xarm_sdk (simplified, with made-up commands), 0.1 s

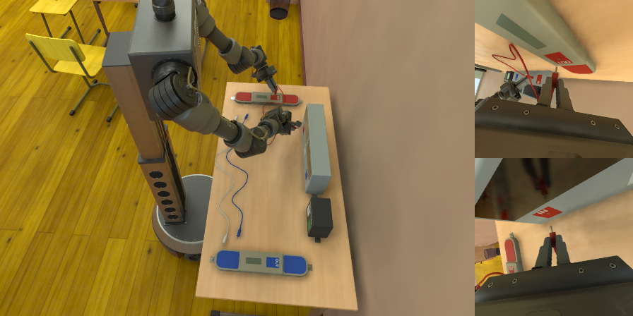R 550 114 59, 54 34 -77, -13 -87 -48, 10. L 497 377 79, 45 -70 -55, 84 54 0, 10. Base. Camera 197 -904 1248, 4 58 -81, 100 -8 0
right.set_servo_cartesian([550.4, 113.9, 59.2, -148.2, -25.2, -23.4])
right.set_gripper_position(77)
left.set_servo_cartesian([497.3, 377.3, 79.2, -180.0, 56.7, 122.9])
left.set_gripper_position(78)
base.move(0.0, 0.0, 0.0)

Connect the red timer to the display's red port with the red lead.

right.set_servo_cartesian([567.4, 111.8, 59.0, -148.3, -25.1, -23.4])
right.set_gripper_position(0)
left.set_servo_cartesian([498.4, 377.4, 69.0, -180.0, 56.7, 122.9])
left.set_gripper_position(0)
